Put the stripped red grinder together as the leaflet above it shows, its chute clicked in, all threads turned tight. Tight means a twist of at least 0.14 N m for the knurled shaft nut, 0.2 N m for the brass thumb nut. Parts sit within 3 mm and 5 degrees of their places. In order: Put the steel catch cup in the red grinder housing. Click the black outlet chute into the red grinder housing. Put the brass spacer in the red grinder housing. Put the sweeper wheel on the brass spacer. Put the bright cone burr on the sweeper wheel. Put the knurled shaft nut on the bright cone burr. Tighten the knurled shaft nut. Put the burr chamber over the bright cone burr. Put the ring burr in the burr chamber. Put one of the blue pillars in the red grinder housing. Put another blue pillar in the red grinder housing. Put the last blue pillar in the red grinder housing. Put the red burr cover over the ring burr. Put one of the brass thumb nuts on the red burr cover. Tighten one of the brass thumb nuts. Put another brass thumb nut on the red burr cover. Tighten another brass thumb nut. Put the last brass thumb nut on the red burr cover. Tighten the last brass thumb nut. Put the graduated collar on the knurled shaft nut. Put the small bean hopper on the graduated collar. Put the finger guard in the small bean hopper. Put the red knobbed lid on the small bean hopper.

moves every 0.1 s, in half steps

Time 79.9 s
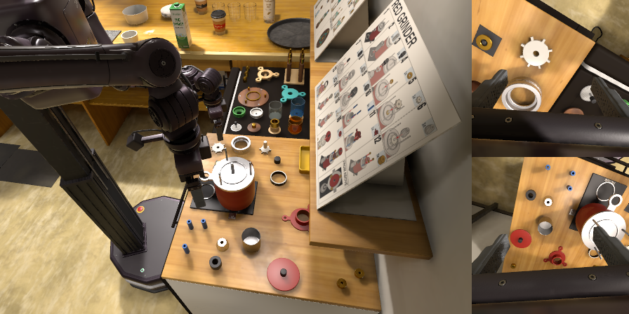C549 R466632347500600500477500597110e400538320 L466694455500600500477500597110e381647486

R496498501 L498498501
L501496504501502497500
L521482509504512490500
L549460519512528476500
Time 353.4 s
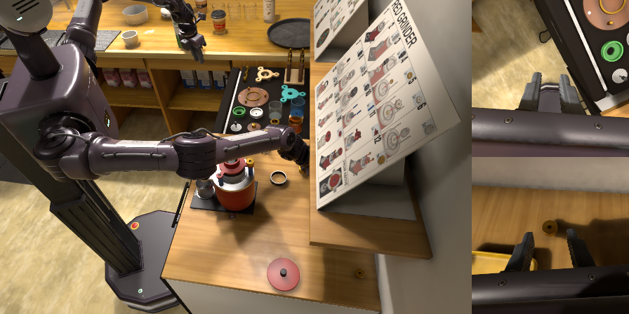C549 R567705401572569501501500400043e465621357 L448668534512599512572499431023e366588537

R506506498
R514512498
R519516499
R519518499
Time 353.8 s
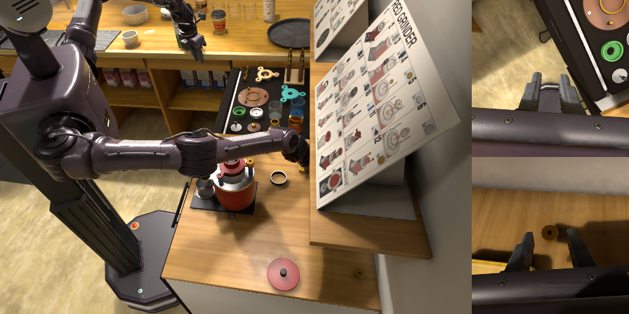C549 R571708401572569500501500400043e465624361 L448668534512599512572499431023e366588537

R519518499
R516516498
R510510498500500500500
R503506497
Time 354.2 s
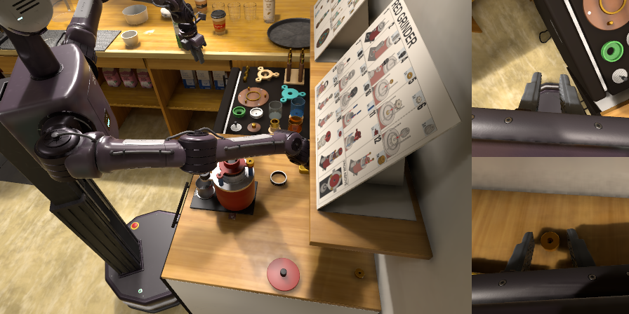C549 R575711402572570500501500400043e464631368 L448668534512599512572499431023e366588537

hold
R497498497
R497496497500500500460
R497498497500500500460
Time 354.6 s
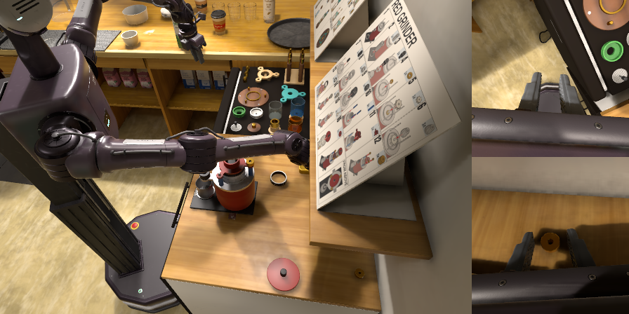C549 R575712402572570500501500400043e463632369 L447668534512599512572499431023e366588537

R496498495500500500460
hold
hold
R495496498500500500470
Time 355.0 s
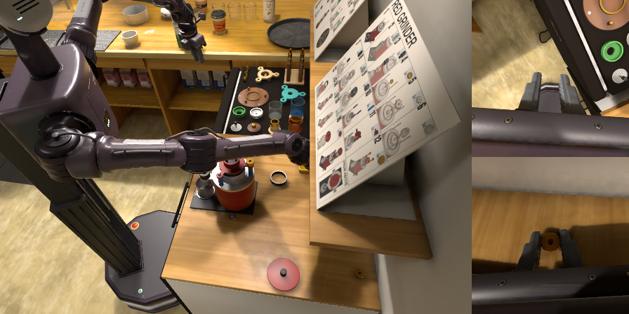C549 R575712401572570500501500400024e463632370 L448668534512599512572499431023e366588537

hold
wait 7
R492496497
hold
hold
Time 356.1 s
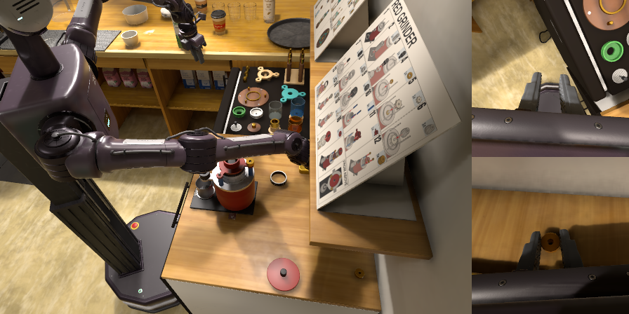C549 R575712402572570500501500400024e463631369 L448668534512599512572499431023e366588537

hold
R496480495
R490462497
R468448506500502500500
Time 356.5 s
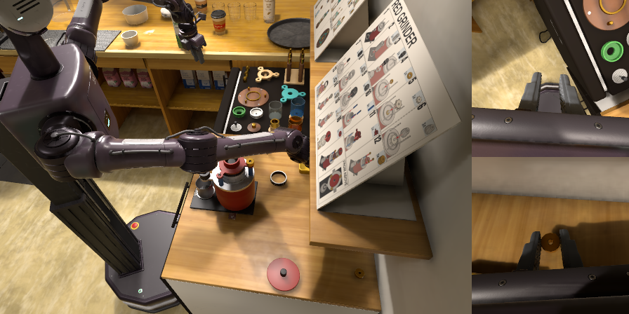C549 R575708402572570500501500400024e464628366 L448668534512599512572499431023e366588537

R441444520
R421446528500502500500
R409454532500504500500
R407458536e498460484
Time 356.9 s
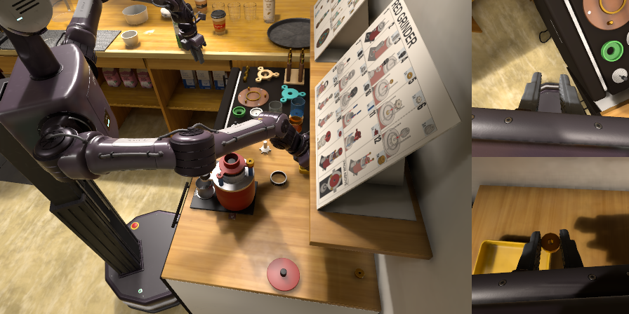C549 R559697408572569499499500400024e465615355 L447668534512599512572499431023e366588537

R407458537500502500500
R407458536500504500500
R407458536
R407458536501504502500
